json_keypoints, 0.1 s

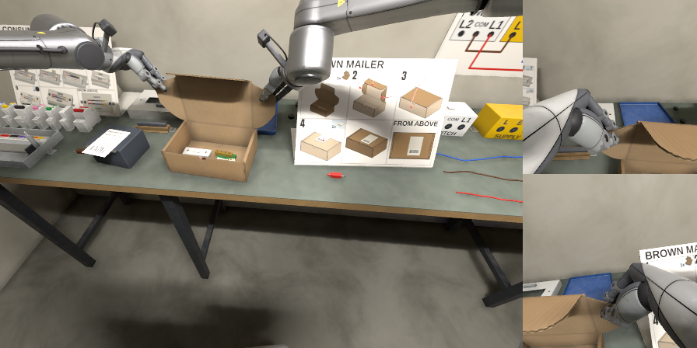R 720 -70 196, 32 52 -79, 84 -54 -1, 0, tips 17 40 134, 25 54 135, 6 57 135, -11 59 131. L 800 218 198, 3 -60 -80, -100 -5 1, 0, tips 17 -40 135, 25 -53 135, 6 -57 135, -11 -59 133. Base. Camera 137 -6 508, 68 -6 -73, -9 -100 0
{"right": {"points": [681.1, -131.9, 290.9, 711.3, -64.3, 196.1, 728.2, -75.1, 195.8], "thumb": [16.8, 39.9, 134.4], "index": [24.9, 53.9, 135.3], "middle": [6.1, 56.8, 135.2], "ring": [-10.9, 59.2, 131.2]}, "left": {"points": [796.5, 290.4, 294.0, 789.7, 217.9, 198.2, 809.7, 219.0, 198.0], "thumb": [16.7, -39.7, 134.7], "index": [24.7, -53.1, 135.2], "middle": [6.3, -57.1, 134.5], "ring": [-11.3, -58.8, 132.5]}, "base": [0.0, 0.0, 0.000]}

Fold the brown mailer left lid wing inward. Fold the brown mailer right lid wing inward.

{"right": {"points": [661.6, -124.1, 287.2, 704.1, -58.3, 195.8, 719.4, -71.2, 195.8], "thumb": [17.7, 50.9, 130.7], "index": [23.7, 49.2, 133.7], "middle": [5.9, 53.6, 133.5], "ring": [-10.9, 56.6, 130.9]}, "left": {"points": [769.4, 295.5, 288.3, 774.9, 217.0, 197.2, 794.5, 221.0, 197.1], "thumb": [17.7, -52.6, 130.7], "index": [23.7, -52.1, 134.2], "middle": [6.8, -55.5, 134.3], "ring": [-11.3, -54.8, 130.5]}, "base": [0.0, 0.1, 0.000]}
